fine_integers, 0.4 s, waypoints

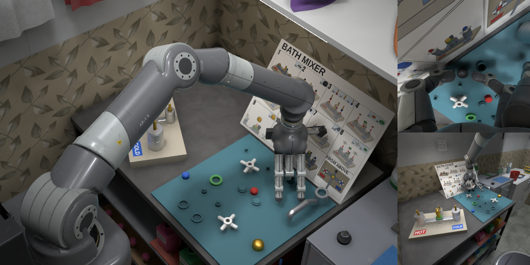R 750 4 29, 0 1 -100, -65 -76 -1, 33, tips 0 -29 158, 30 125 156, 0 27 160, -30 123 158. Base. Camera -219 -719 1343, 47 53 -71, 75 -66 0
75010,421,2894,-29403,10833,-8,3303,0,-2934,15771,3034,12497,15643,0,2699,16021,-3034,12339,15824,0,0,0

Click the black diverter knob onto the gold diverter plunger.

75032,432,2892,-29390,10838,-25,2418,0,-2534,15771,3034,12539,15705,0,2199,16021,-3034,12619,15608,6,0,-2
